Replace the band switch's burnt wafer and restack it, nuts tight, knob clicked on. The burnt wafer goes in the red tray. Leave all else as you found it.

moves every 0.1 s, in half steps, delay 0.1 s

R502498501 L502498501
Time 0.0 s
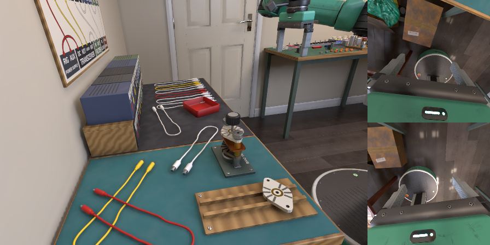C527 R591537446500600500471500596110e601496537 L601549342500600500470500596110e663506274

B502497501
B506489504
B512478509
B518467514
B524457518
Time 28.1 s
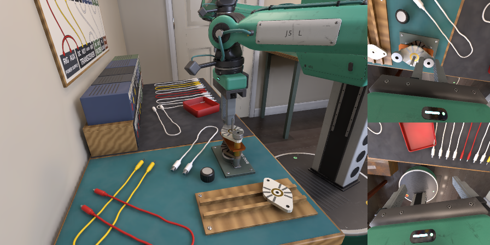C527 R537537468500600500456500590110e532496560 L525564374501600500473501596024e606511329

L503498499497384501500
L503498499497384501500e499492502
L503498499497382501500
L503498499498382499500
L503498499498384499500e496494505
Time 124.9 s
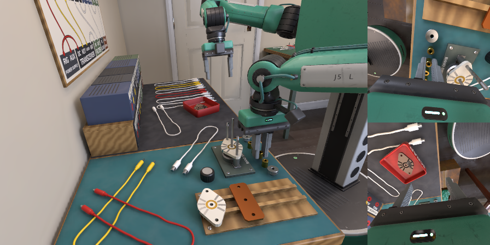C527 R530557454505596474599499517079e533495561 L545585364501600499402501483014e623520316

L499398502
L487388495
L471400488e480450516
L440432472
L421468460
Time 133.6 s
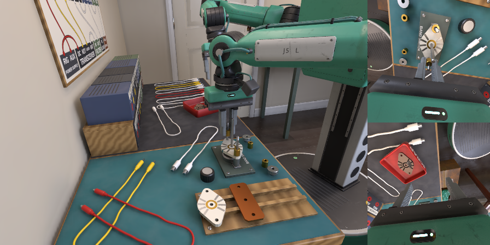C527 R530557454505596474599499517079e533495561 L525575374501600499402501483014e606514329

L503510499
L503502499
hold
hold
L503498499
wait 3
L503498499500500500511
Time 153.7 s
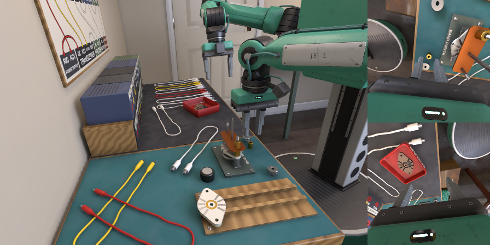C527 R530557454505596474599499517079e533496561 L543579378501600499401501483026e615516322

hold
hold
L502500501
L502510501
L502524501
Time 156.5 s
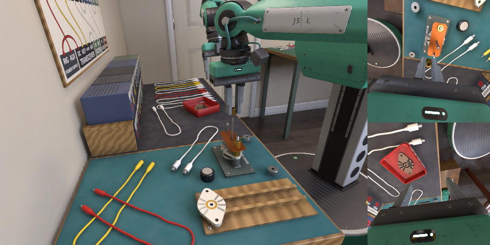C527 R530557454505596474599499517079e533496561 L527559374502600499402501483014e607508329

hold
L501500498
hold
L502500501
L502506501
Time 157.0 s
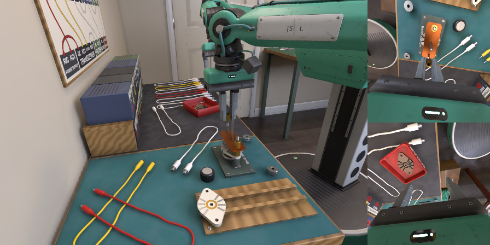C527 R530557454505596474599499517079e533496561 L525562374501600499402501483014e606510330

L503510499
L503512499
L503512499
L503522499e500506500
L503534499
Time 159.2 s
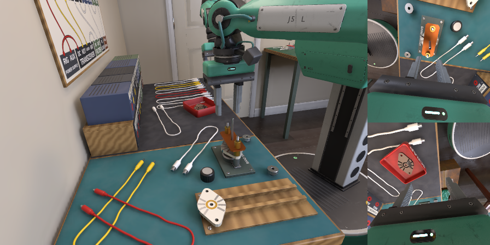C527 R530557454505596474599499517079e533496561 L524556372501600499401501483036e606506330

L469486394
L466494390499500502506
L468498391
L469504394497500501506
L469514394
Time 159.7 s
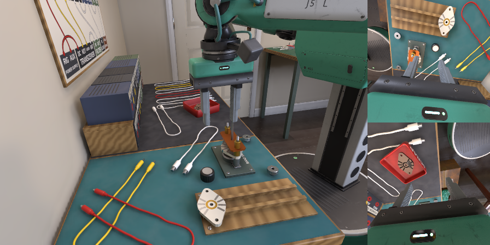C527 R530557454505596474599499517079e533496561 L516551345501600499401501483047e607505329

L473538406500500500507
L480570429e475532522
L487596453497500501506
L496608479497500501500
L502598494
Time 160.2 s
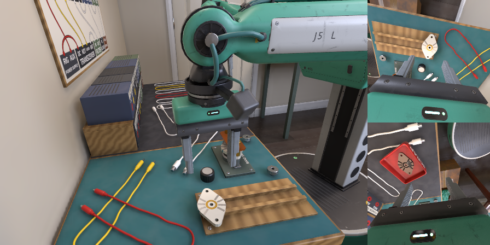C527 R530557454505596474599499517079e533496561 L509564324501600499402501483066e602511334

L504576500
L504544502
L502520501
L502502501500500500503
hold
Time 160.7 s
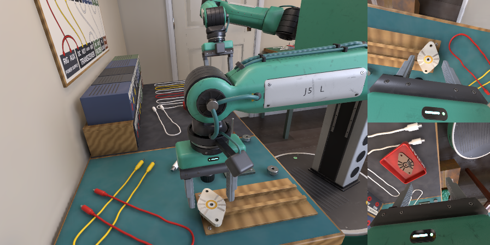C527 R530557454505596474599499517079e533496561 L509581323501600499402501483066e602521333

hold
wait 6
L504506502499500502500
L504512502
L504516500
L504514500
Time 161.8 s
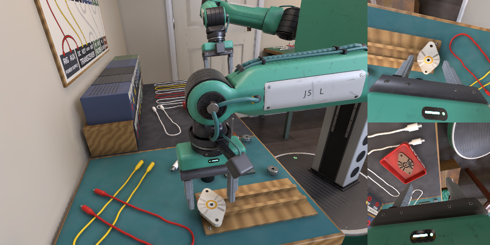C527 R530557454505596474599499517079e533496561 L509583323501600498402500483069e602521333

L504508502
L502502501
hold
L502498501500500500479
hold
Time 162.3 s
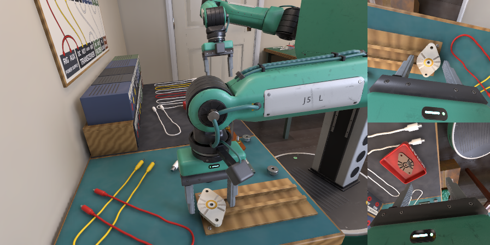C527 R530557454505596474599499517079e533496561 L509585323500600498402500483069e602523333

hold
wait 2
L504496502
L504484502500500500490
L503464499e496480505
L502436501e497466503
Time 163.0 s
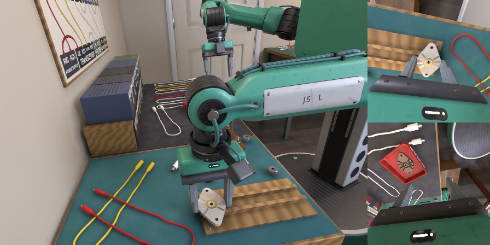C527 R530557454505596474599499517079e533496561 L509584324501600498402500483055e602522333

L504408506e494456504
L509394519e504450500
L517396536e511452494
L526414557e518458488
L534436579
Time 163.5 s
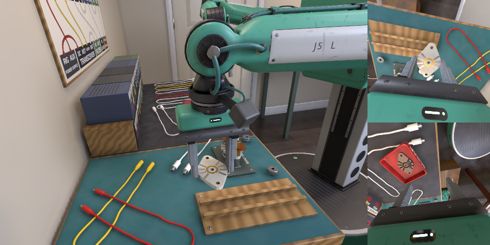C527 R530557454505596474599499517079e533496561 L511563327500600498402500483055e604511331

L541462593
L546480602
L547494605
L547500605
L539506588e500500500
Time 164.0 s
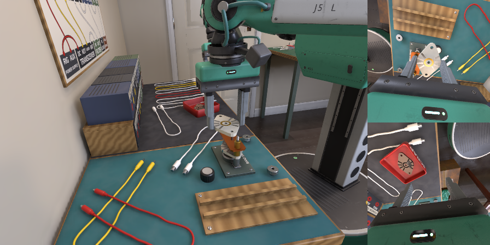C527 R530557454505596474599499517079e533496561 L521553351500600498402500483055e610506327

L529514564e494502504
L517514536
L509508515
hold
hold
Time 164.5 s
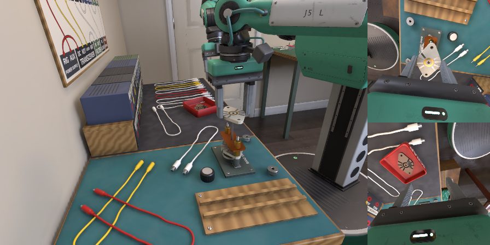C527 R530557454505596474599499517079e533496561 L527556365501600498402500483055e610506326

L502504501
L503510499
L503514499
L503514499
L502526501
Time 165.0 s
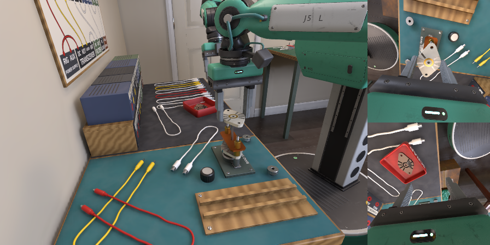C527 R530557454505596474599499517079e533496561 L527558365501600499402500483055e611507326

L503536499
L503534499
L503526499
L503520499
L503520499
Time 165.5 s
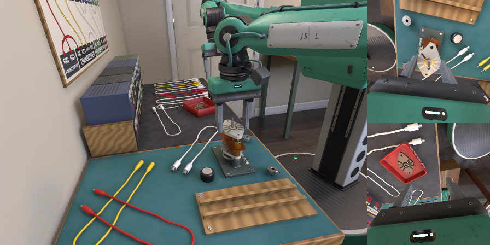C527 R530557454505596474599499517079e533496561 L527566365500600499402500483055e610511326

L503512499
L503504499
hold
hold
L503500499501500498512
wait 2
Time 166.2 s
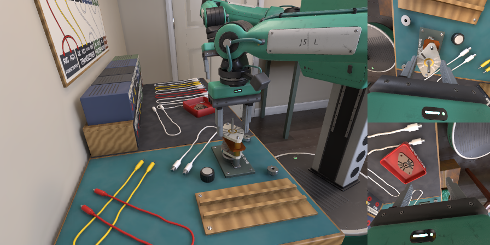C527 R530557454505596474599499517079e533496561 L527568365501600499401501483056e610513326

hold
L502486501
L502466501e496480505
L502436501e498464506
L502408501500500500497
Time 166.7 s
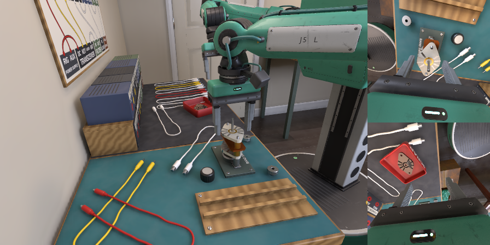C527 R530557454505596474599499517079e533496561 L527566365501600499401501483067e610511326

L514398493
L538408477500500500495
L565438458500500500490
L584470444e576490450
L586508441500500500495e581508447
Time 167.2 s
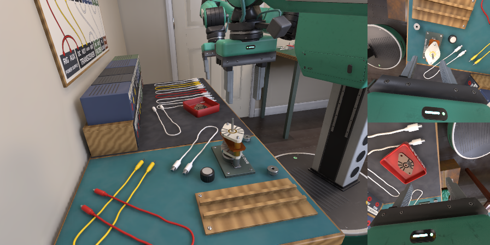C527 R530557454505596474599499517079e533496561 L533544361501600499402501483054e616502322

L572546452e568524457
L547580470500500500495
L523600486
L508612497500500500496
L502614501e494550500
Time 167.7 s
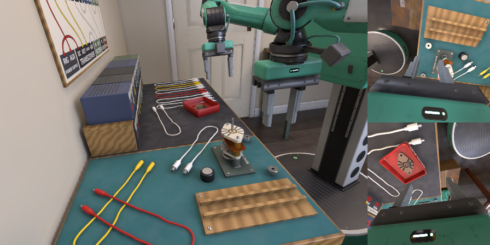C527 R530557454505596474599499517079e533496561 L548558350500600499401500483044e632508312

L502600501e493540501
L503576499
L502544501
L502520501
L502502501500500500497
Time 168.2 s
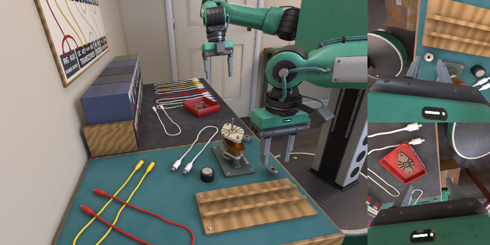C527 R530557454505596474599499517079e533496561 L549581350501600499401500483040e632518312

hold
hold
hold
hold
L500510500
L500520500
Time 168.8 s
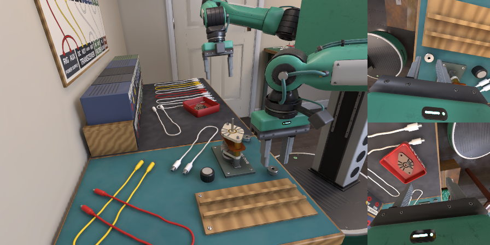C527 R530557454505596474599499517079e533496561 L549581350501600499401501483037e632518312

L500526500
L503522499
L502514501
hold
hold
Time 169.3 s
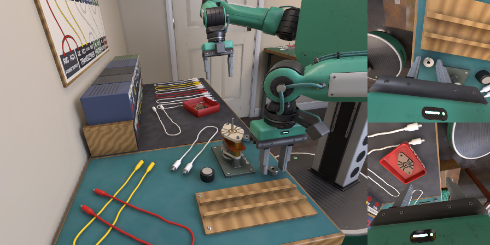C527 R530557454505596474599499517079e533496561 L548587350501600499401501483037e632521312

L502498501500498500478
hold
hold
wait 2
L503496499
L503492499
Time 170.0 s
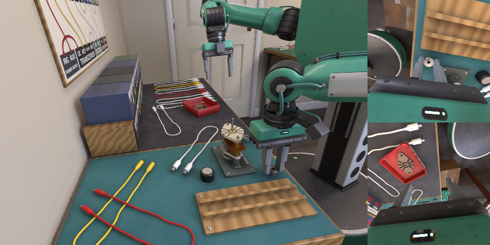C527 R530557454505596474599499517079e533496561 L548587350501600499402501482023e632521312

L502476501
L501454503
L501422503e500466500
L497400501e494454504
L480394507e477454512
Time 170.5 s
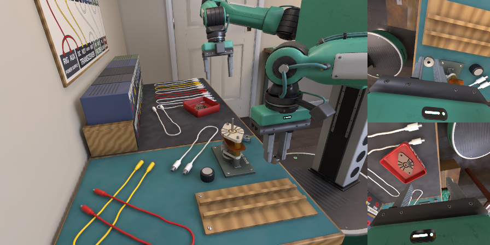C527 R530557454505596474599499517079e533496561 L548575350501600499402500482023e632517312

L459408515500502500500e457460525
L428438522
L413476526
L425500523
L450512516
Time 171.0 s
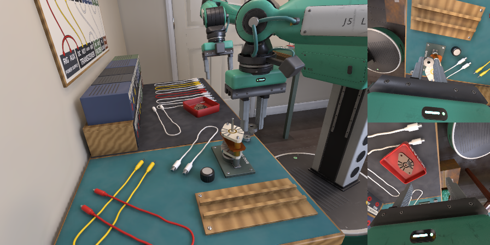C527 R530557454505596474599499517079e533496561 L533559355501600499401501483023e620508319

L478510506
hold
hold
hold
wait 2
L502506501
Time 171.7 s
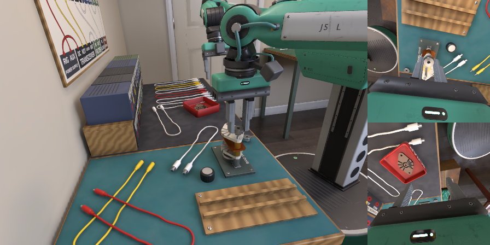C527 R530557454505596474599499517079e533496561 L528561356501600499402500483023e614509323

L504510502
L504512500
L503510499500506500500
L503506499500544500500
L503504499500584500500e497504501
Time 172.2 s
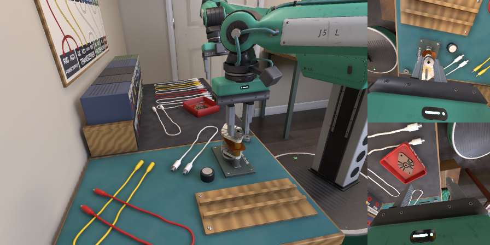C527 R530557454505596474599499517079e533496561 L528563356501600499401500484024e614511323

L503504499501606498500
L503504499501608498500
L501504498501608498500e497504503
L501504498501610498500
L501504498501610498500
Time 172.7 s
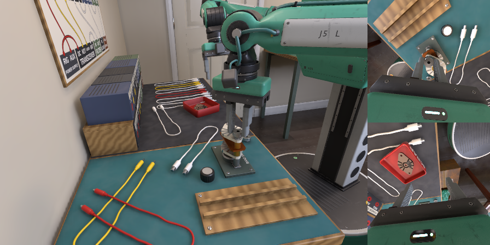C527 R530557454505596474599499517079e533496561 L528563356500600499424501564024e614511322

L501504498501612498500e497504503
L501504498500612500500
L501504498500612500500
L501504498501610498500e494504504
L500504500501610498500
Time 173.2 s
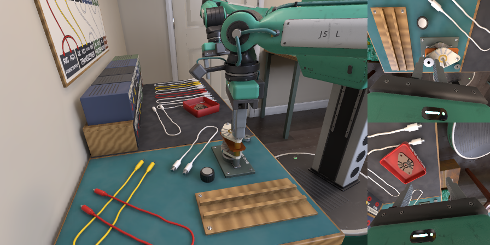C527 R530557454505596474599499517079e533496561 L528563356501600499512501599023e614512322

L502504501500612500500
L502504501500610500500e497506501
L502504501501610498500
L502504501501612498500
L502504501501610498500e497502503
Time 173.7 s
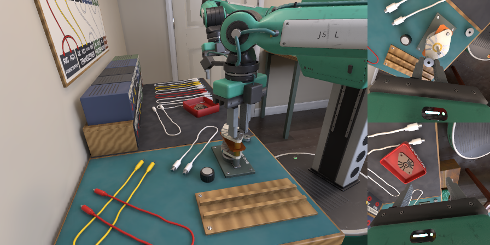C527 R530557454505596474599499517079e533496561 L528563356501600498589500546023e614512322

L502504501501610498500
L502504501501612498500
L502504501502610496500
L502504501502610496500e497504503
L502504501501610498500
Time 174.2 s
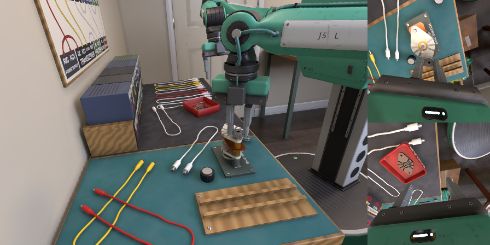C527 R530557454505596474599499517079e533496561 L528563356500600498587499452024e614513323

L504504502501610498500
L504504500501610498500e500504500
L504504500501612498500
L504504500501604498500
L504504500501568498500
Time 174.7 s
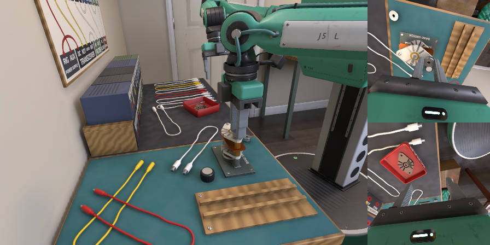C527 R530557454505596474599499517079e533495561 L528563356500600499509499400023e614513322

L503504499501528498500
hold
hold
L503498499500500500500
hold
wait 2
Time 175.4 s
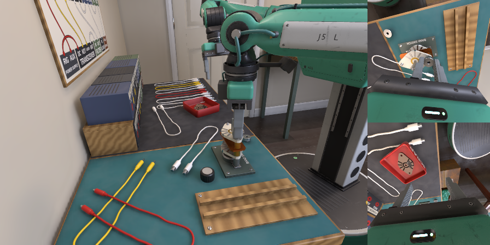C527 R530557454505596474599499517079e533495561 L528563356500600499479499402023e614514322

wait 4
L503498499500492500510
L503500499500454500500
L504502500500412500500
L504502502500388500500e494502504
L502500501499386502500
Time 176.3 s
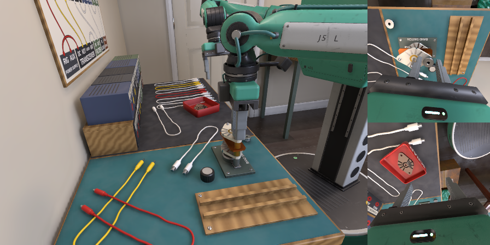C527 R530557454505596474599499517079e533495561 L528564356501600499511499401033e614515322

L502498501497384501500
L502498501499384502500e494498504
L502498501499384502500
L503496499499384502500
L503498499500384500500e494500504
